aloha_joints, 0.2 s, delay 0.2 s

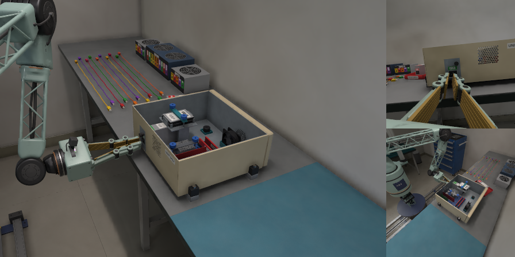R joints -59 77 133 -118 105 40, 602 383 845, 100 0 0, 0 -97 -24, 12. Torso joints 149. Base. Camera 282 -554 1512, 44 73 -52, 87 -49 5
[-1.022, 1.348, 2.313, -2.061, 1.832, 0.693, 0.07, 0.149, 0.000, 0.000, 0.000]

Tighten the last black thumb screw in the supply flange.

[-1.015, 1.352, 2.318, -2.065, 1.832, 1.299, 0.13, 0.149, 0.000, 0.000, 0.000]
